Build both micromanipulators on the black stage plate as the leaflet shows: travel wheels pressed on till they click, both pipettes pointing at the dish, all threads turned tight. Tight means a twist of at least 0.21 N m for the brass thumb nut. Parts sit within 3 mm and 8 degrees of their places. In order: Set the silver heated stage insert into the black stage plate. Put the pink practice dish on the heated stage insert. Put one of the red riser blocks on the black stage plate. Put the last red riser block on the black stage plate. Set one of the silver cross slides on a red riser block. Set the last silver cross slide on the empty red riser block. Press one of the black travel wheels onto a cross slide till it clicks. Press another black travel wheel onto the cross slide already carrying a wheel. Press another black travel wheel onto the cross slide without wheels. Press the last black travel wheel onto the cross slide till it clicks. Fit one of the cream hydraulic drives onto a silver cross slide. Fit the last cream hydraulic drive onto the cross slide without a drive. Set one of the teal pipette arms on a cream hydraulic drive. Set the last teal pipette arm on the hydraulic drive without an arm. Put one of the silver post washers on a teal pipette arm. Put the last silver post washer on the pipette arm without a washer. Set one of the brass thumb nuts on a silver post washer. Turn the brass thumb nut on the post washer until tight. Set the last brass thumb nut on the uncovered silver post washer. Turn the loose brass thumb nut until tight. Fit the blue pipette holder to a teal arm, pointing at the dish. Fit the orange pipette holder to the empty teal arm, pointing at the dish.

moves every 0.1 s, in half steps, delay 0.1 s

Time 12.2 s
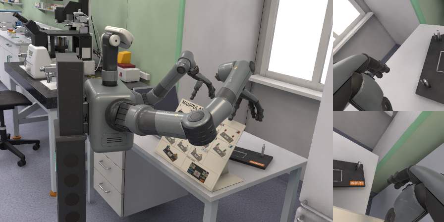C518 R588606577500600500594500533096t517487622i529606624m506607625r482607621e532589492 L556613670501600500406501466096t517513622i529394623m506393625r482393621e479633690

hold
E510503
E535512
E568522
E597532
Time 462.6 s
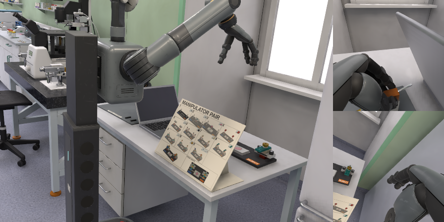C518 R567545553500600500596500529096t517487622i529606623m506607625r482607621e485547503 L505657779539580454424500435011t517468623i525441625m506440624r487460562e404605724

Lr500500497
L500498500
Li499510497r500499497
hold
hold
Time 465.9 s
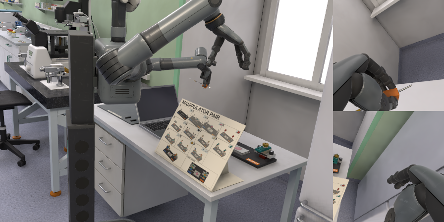C518 R550545526500600500600500507096t517487622i529606623m506607625r482607621e456547495 L578616756500600500454500411011t517468623i525441625m506440624r487458557e480587730

R499500498 B500500423
B500500420
B500500419
B500500419
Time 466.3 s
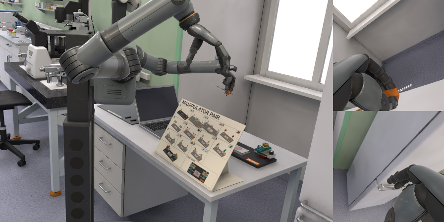C518 R524545499500600501598500481096t517487622i529606623m506607625r482607621e428547495 L611616714500600500432500427011t517468623i525441625m506440624r487458557e506587717

B500500421
L500500500 B500500425
B500500430
B500500437
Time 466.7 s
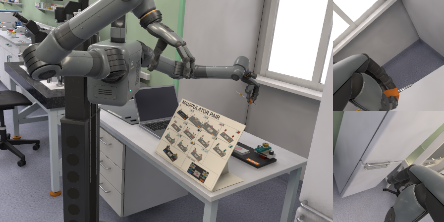C518 R499545485500600501592500462096t517487622i529606623m506607625r482607621e402547500 L628616678500600500419500442011t517468623i525441625m506440624r487458557e528587699

L499500502 B500500444
L499500504 B500500453
B500500462
B500500472
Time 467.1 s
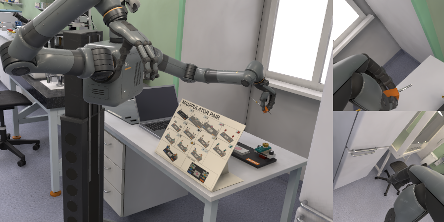C518 R478545477500600500585500447096t517487622i529606623m506607625r482607621e386547507 L636616647500600500410500456011t517468623i525441625m506440624r487458557e540587685

R501500502 L499500504 B500500482
B500500492
R504498503 L499500504
hold
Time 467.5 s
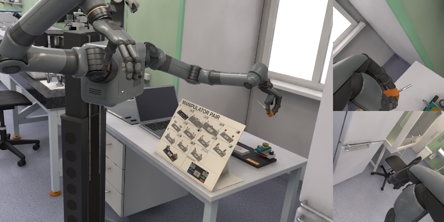C518 R472545475500600500582500443096t517487622i529606623m506607625r482607621e382547509 L637616638500600500408500460011t517468623i525441625m506440624r487458557e542587682

hold
Lt501484495m500506498r500499499
hold
hold
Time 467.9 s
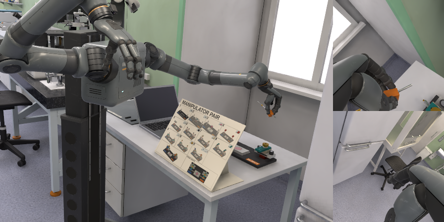C518 R472545475500600500582500443096t517487622i529606623m506607625r482607621e383547508 L637616638500600500408500460011t516468623i525441625m506440625r486457556e542587683

R500500500
hold
hold
L495512483495498497500
L486528467489496494500
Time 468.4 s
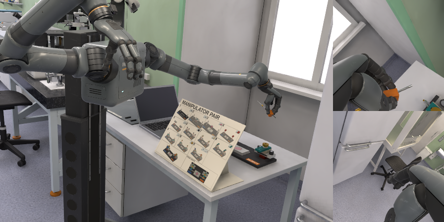C518 R472545475500600500582500443096t517487622i529606623m506607625r482607621e383547508 L637616638500600499409500459011t516468623i525441625m506439625r486457556e542588682

L475548460476490487500
L467564461463482480500
L459580463454476474500t503485495
L456586464451474470500
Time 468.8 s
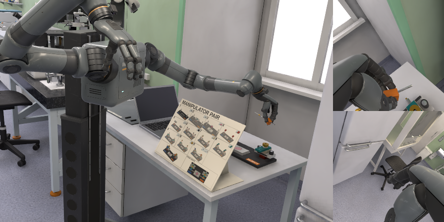C518 R472545475500600500582500443096t517487622i529606623m506607625r482607621e383547508 L632628629513597479413501451011t516468623i525441625m506439625r486457556e533600686

L458586465455476470500
L464584466462480474500e433564500
L476568477477486483500e454542495
L488548489489494492500
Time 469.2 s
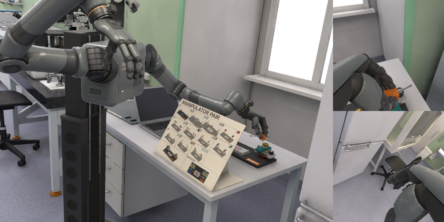C518 R472545475500600500582500443096t517487622i529606623m506607625r482607621e383547508 L624646621536582456422500437011t516468623i525441625m506440625r486457556e519614687

L496524497
L498508500498500498500
hold
L500498500500500500500
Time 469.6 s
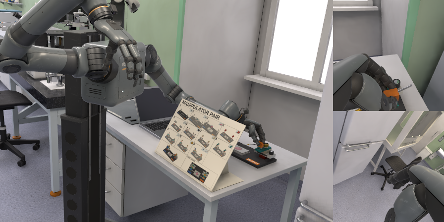C518 R472545475500600500582500443096t517487622i529606623m506607625r482607621e383547508 L623650620539579454423500436011t516468623i525441625m506440625r486457556e518615686

L500500500
L502502500
L502502500500498502500
L502502500
